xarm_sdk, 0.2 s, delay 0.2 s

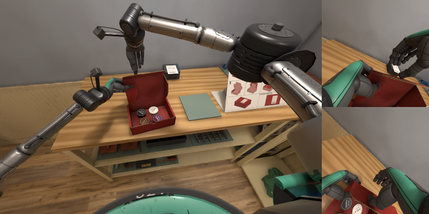R 585 31 258, -10 -2 -99, 99 14 -10, 41, tips 15 22 124, 21 78 125, 4 78 125, -13 79 121, -27 81 109. L 569 63 184, 30 -85 -43, -93 -35 4, 2, tips 15 -39 123, 20 -56 124, 3 -56 124, -12 -57 122, -27 -60 109. Base. Head -9 47. Camera 87 -12 548, 66 -10 -75, -15 -99 0
right.set_servo_cartesian([584.8, 31.4, 257.9, -174.2, 0.4, 97.9])
right.set_gripper_position(365)
right.move_thumb(15.3, 21.9, 123.6)
right.move_index(21.0, 78.2, 125.2)
right.move_middle(3.7, 78.2, 125.2)
right.move_ring(-12.7, 78.7, 121.5)
right.move_little(-27.3, 81.0, 109.2)
left.set_servo_cartesian([569.3, 63.1, 183.9, 174.4, -64.7, -64.1])
left.set_gripper_position(22)
left.move_thumb(15.1, -38.7, 122.6)
left.move_index(19.9, -55.9, 123.7)
left.move_middle(3.5, -56.5, 124.0)
left.move_ring(-12.3, -57.1, 121.5)
left.move_little(-27.4, -59.8, 109.4)
base.move(0.0, 0.0, 0.0)
head.move(-8.6, 47.0)

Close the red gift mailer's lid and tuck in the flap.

right.set_servo_cartesian([573.1, 29.7, 232.9, -176.4, 0.2, 97.9])
right.set_gripper_position(503)
right.move_thumb(14.4, 6.6, 124.6)
right.move_index(20.9, 78.2, 125.0)
right.move_middle(4.4, 78.0, 125.2)
right.move_ring(-12.6, 79.3, 121.5)
left.set_servo_cartesian([572.7, 63.7, 180.5, 173.8, -64.4, -63.1])
left.set_gripper_position(0)
left.move_thumb(13.9, -69.9, 106.2)
left.move_index(19.7, -37.1, 114.6)
left.move_middle(4.2, -47.9, 119.3)
left.move_ring(-11.9, -52.7, 119.6)
left.move_little(-27.1, -58.2, 109.0)
base.move(0.1, 0.1, 0.0)
